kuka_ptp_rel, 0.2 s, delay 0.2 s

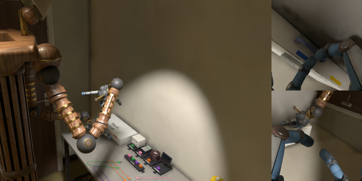R joints 78 39 -73 134 91 -99 -10, 477 -161 536, 1 73 -69, 49 60 64, 25, tips 0 -22 163, 144 0 160, 0 22 163, -146 0 157. L joints 7 -6 -21 87 -15 -43 22, 652 124 46, 64 0 -77, -77 -1 -64, 5, tips 0 10 162, 143 0 160, 0 -15 165, -146 0 158. Torso joints 678. Base. Camera -292 -1541 1277, 57 73 -38, 80 -60 6

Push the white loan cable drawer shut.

R: PTP_REL {A1 -0.17, A2 0.07, A3 0.04, A4 -0.22, A5 -0.03, A6 0.06, A7 -0.05}
R: GRIP(24.2)
L: PTP_REL {A1 -0.09, A2 -4.97, A3 2.60, A4 8.25, A5 2.23, A6 -2.83, A7 -4.78}
L: GRIP(38.8)
L: SET_thumb({thumb_x 0.0, thumb_y 11.1, thumb_z 0.7})
L: SET_middle({middle_x 0.0, middle_y -11.2, middle_z 0.7})
SET_base({forward -0.4, left 0.0, turn_left -0.01})
